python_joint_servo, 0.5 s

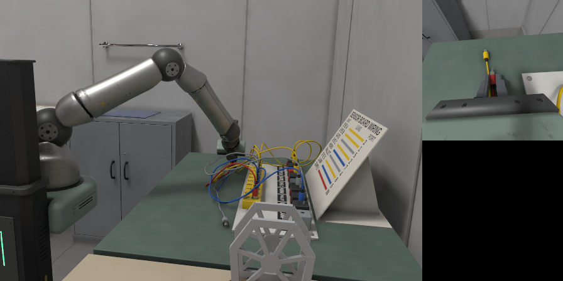R joints 64 56 20 84 64 27 67, 583 -463 27, 76 2 -65, 2 -100 0, 14. Torso joints 520. Base. Camera -896 -620 413, 97 16 -21, 17 -98 3
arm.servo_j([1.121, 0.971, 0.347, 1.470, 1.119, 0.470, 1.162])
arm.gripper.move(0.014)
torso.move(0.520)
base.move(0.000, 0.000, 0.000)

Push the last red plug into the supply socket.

arm.servo_j([1.023, 0.733, 0.169, 1.573, 0.883, 0.684, 1.384])
arm.gripper.move(0.000)
